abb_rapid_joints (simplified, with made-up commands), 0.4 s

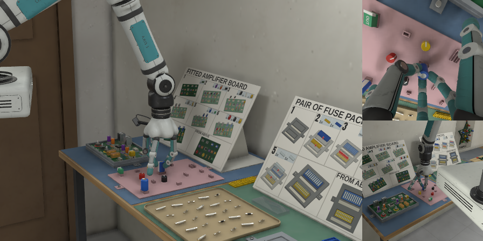R joints -10 49 107 0 24 21, 544 84 38, 0 0 -100, 98 -19 0, 16, tips 0 -16 146, 102 -33 139, 10 14 147, -10 12 146, -102 -33 138. Torso joints 761. Base. Camera 228 -1583 650, 21 94 -27, 98 -22 0
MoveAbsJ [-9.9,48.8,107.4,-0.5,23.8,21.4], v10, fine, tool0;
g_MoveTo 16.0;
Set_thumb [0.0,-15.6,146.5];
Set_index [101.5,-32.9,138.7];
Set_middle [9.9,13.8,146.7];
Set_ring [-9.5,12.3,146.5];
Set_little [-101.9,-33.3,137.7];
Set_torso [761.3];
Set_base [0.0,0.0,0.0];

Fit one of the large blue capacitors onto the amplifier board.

MoveAbsJ [-9.9,48.4,107.6,-0.5,24.0,21.4], v10, fine, tool0;
g_MoveTo 1.4;
Set_thumb [0.0,0.4,136.5];
Set_index [95.9,-31.1,142.4];
Set_middle [0.9,0.8,137.7];
Set_ring [-0.4,1.2,138.6];
Set_little [-91.4,-30.1,143.9];
Set_base [0.2,0.1,0.0];
